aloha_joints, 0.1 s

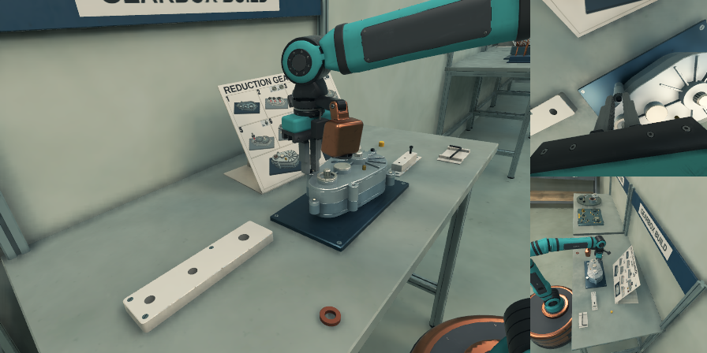R joints -12 -10 111 0 79 -150, 537 106 102, 0 0 -100, -30 -95 0, 15. Camera 181 633 382, 62 -66 -42, -75 -65 -8
[-0.218, -0.180, 1.935, 0.002, 1.382, -2.615, 0.14]

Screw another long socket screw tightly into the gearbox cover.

[-0.219, -0.180, 1.933, 0.002, 1.385, -2.614, 0.00]
